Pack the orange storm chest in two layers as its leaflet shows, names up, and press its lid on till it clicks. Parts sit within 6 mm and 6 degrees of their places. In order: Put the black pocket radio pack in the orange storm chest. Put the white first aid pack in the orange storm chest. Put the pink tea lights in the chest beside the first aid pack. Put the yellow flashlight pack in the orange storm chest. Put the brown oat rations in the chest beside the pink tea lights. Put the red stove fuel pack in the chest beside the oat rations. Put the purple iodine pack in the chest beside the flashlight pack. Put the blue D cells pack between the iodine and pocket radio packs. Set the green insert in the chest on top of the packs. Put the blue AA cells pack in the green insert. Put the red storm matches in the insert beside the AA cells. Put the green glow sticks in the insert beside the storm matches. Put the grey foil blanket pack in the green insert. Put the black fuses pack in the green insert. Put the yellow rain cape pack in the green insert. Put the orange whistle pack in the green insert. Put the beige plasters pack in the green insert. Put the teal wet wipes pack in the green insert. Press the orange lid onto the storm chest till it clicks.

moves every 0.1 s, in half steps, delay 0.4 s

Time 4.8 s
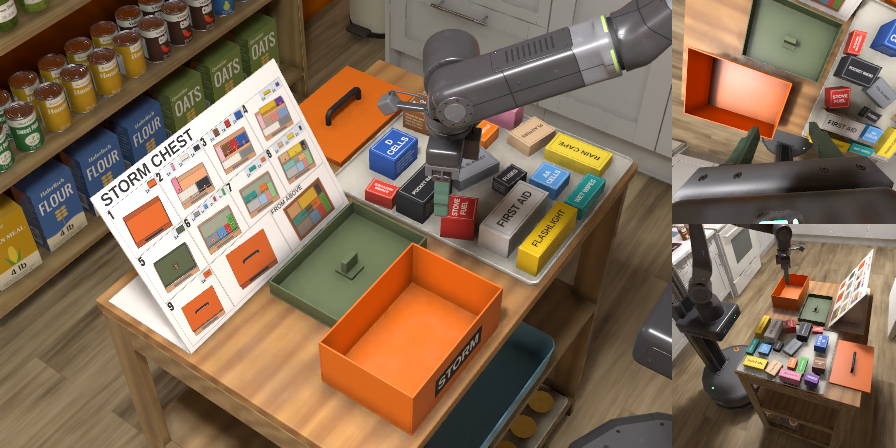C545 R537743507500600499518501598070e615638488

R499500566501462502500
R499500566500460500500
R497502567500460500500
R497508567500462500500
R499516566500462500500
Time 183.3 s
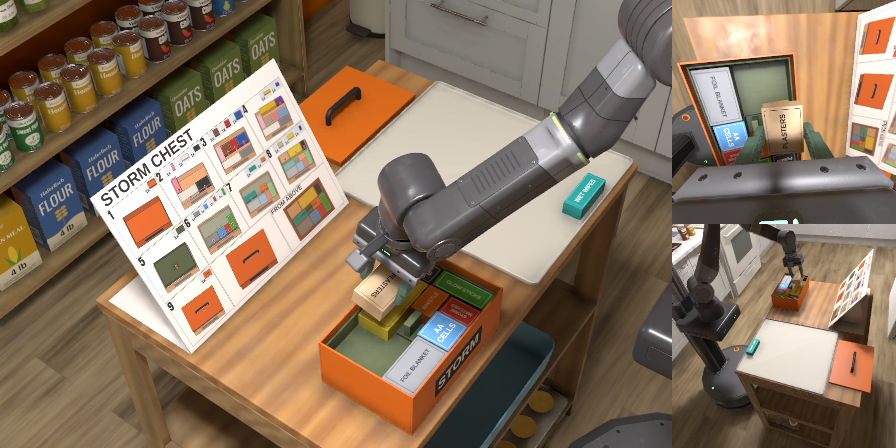C545 R512764477483598514423478559054e594649472

hold
hold
hold
hold
R502498503
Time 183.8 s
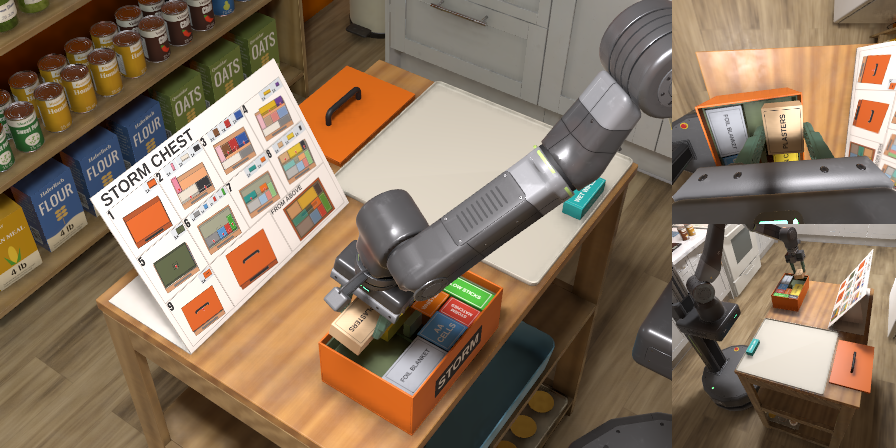C545 R506766466481597514422476558054e590653466

R503498505
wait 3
R506520501504502499500
R506540501508502497500
R503550501
R501544502502500499500
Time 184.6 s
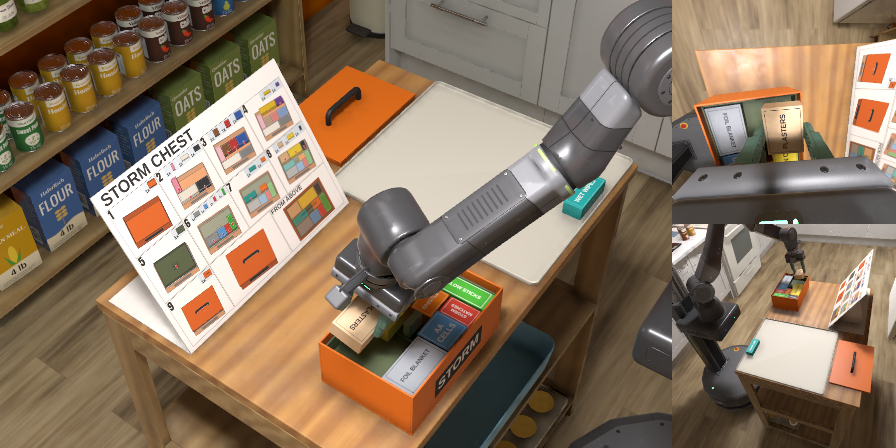C545 R506766466481597514422476558054e590653466

R501534502
R499524503500500500510
R499514503500500500504
hold
hold
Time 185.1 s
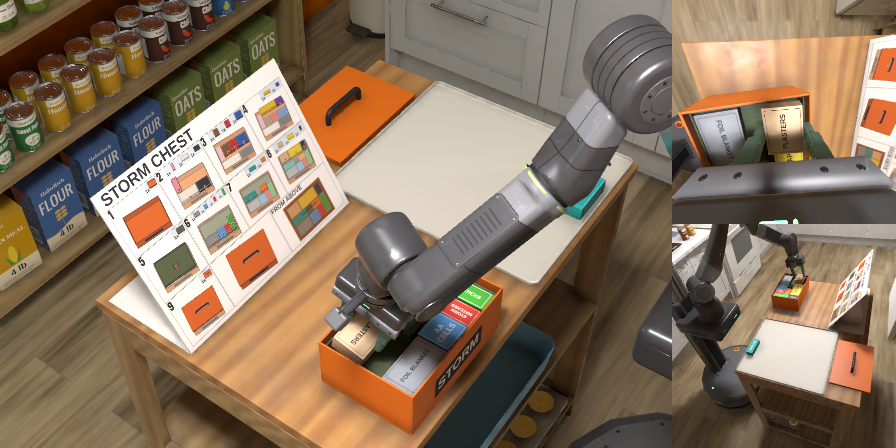C545 R506776466483597518422475557054e585658464

hold
hold
hold
hold
R504502502500500500493
